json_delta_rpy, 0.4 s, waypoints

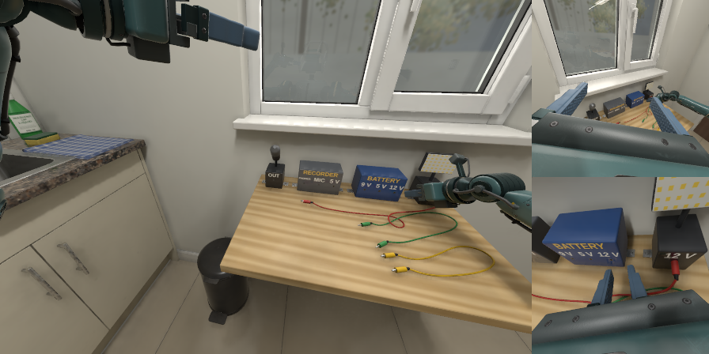R 611 -496 71, 78 5 -63, 6 -100 -1, 26. L 446 54 468, 70 -71 -11, -72 -68 -18, 110. Base. Camera 120 -2 425, 87 -2 -50, -2 -100 0

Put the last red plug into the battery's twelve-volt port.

{"right": {"position": {"x": 14.5, "y": 132.6, "z": -5.6}, "rotation": {"roll": -0.3, "pitch": 1.2, "yaw": 27.7}}, "left": {"position": {"x": 0.1, "y": 0.0, "z": 0.0}}}
